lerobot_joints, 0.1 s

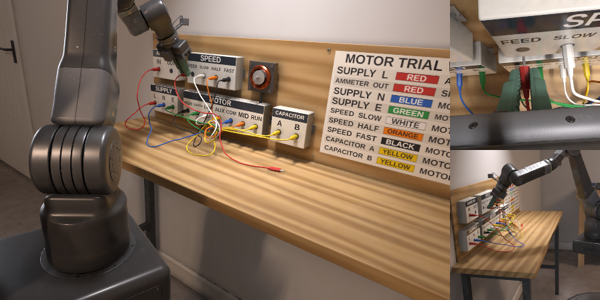R joints -59 36 70 -29 50 55, 517 484 1055, 55 17 -82, 31 -95 0, 11. Torso joints 396. Base. Camera -32 -545 1187, 55 76 -34, 82 -57 5
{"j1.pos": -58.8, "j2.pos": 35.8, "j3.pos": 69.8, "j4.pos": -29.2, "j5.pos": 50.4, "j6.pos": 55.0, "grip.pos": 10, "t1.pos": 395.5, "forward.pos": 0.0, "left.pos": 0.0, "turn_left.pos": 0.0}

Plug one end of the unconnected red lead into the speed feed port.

{"j1.pos": -58.3, "j2.pos": 36.8, "j3.pos": 67.8, "j4.pos": -28.3, "j5.pos": 51.7, "j6.pos": 54.2, "grip.pos": 0, "t1.pos": 395.5, "forward.pos": 0.0, "left.pos": 0.0, "turn_left.pos": 0.0}
